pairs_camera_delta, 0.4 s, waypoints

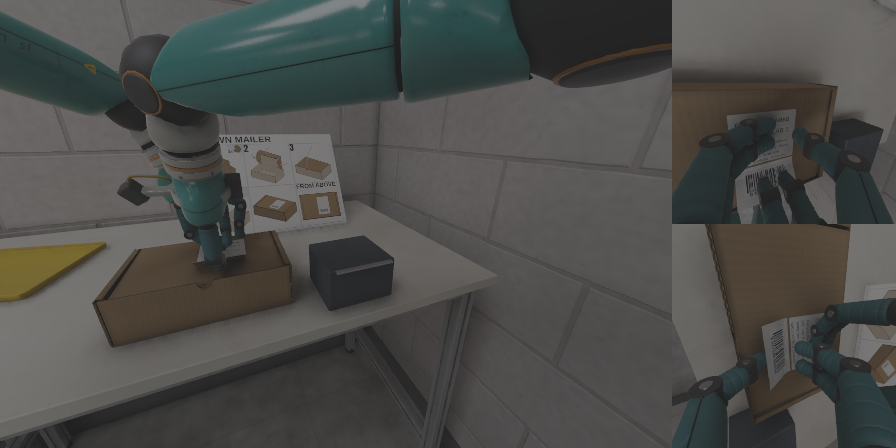R -182 39 387, -14 71 69, -32 -69 65, 28, tips 0 -26 145, 12 20 147, -12 20 147. L -195 21 453, 37 81 46, 86 -49 16, 18, tips 0 18 145, 12 -17 146, -12 -17 146. Base. Camera 274, 0 -94 -35

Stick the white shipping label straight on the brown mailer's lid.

R: position x=+2 y=+1 z=-8 rotation rx=-0.2 ry=-0.1 rz=+0.0 grip=-3 thumb thumb_x=+0 thumb_y=+4 thumb_z=+0 index index_x=+0 index_y=+0 index_z=+0 middle middle_x=+0 middle_y=+0 middle_z=+0 | L: position x=-1 y=+6 z=+1 rotation rx=-0.2 ry=+0.0 rz=+0.1 grip=+7 thumb thumb_x=+0 thumb_y=+0 thumb_z=+0 index index_x=+0 index_y=-7 index_z=+2 middle middle_x=+0 middle_y=-7 middle_z=+2 | base forward=+0 left=+0 turn_left=+0.0
